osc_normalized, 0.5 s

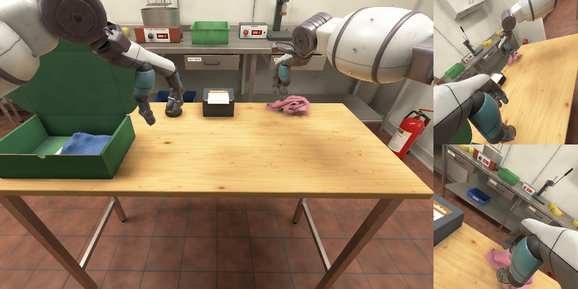R 1026 -241 84, 1 1 -100, 100 0 1, 48, tips 21 24 153, 30 93 155, 6 92 154. L 723 132 166, 0 0 -100, -82 57 -1, 56, tips 22 -20 153, 30 -96 155, 6 -96 154. Base. Head 0 37. Camera 262 0 414, 80 0 -60, 0 -100 0

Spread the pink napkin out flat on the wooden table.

[0.045, 0.047, -0.009, 0.001, 0.001, 0.099, 0.47, 0.001, 0.017, -0.003, 0.000, -0.021, 0.000, 0.000, -0.016, 0.000, 0.000, 0.000, 0.000, 0.000, 0.000, 0.000, 0.06, 0.000, 0.000, 0.000, 0.000, 0.000, 0.000, 0.000, 0.000, 0.000, 0.000, 0.000, 0.000, 0.000, 0.000]
